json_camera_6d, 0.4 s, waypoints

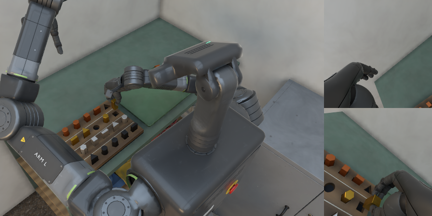R -202 -31 1178, -7 65 75, -74 -54 40, 16, tips 15 30 124, 24 61 125, 6 61 125, -10 43 56, -22 41 51. L -347 -207 863, -7 65 75, 69 58 -44, 96, tips 15 12 123, 21 -106 124, 4 -106 125, -13 -107 122, -28 -104 102. Base. Camera 992, 7 -65 -75
{"right": {"position": [-0.202, -0.031, 1.178], "rotation": [-0.674, 0.527, -0.518, -0.736, -0.544, 0.403], "gripper": 0.016, "thumb": [0.015, 0.030, 0.124], "index": [0.024, 0.061, 0.125], "middle": [0.006, 0.061, 0.125], "ring": [-0.010, 0.043, 0.056], "little": [-0.022, 0.041, 0.051]}, "left": {"position": [-0.347, -0.207, 0.863], "rotation": [0.722, -0.490, 0.488, 0.689, 0.577, -0.439], "gripper": 0.096, "thumb": [0.015, 0.012, 0.123], "index": [0.021, -0.106, 0.124], "middle": [0.004, -0.106, 0.125], "ring": [-0.013, -0.107, 0.122], "little": [-0.028, -0.104, 0.102]}, "base": [0.000, 0.000, 0.000]}

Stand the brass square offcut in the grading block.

{"right": {"position": [-0.205, -0.010, 1.205], "rotation": [-0.654, 0.541, -0.529, -0.753, -0.530, 0.390], "gripper": 0.000, "thumb": [0.016, 0.045, 0.120], "index": [0.022, 0.054, 0.124], "middle": [0.006, 0.054, 0.122], "ring": [-0.011, 0.042, 0.056], "little": [-0.021, 0.041, 0.052]}, "left": {"position": [-0.347, -0.207, 0.863], "rotation": [0.722, -0.490, 0.489, 0.689, 0.576, -0.440], "gripper": 0.096, "thumb": [0.015, 0.012, 0.123], "index": [0.021, -0.106, 0.124], "middle": [0.004, -0.106, 0.125], "ring": [-0.013, -0.107, 0.122], "little": [-0.028, -0.104, 0.102]}, "base": [0.000, 0.000, 0.000]}
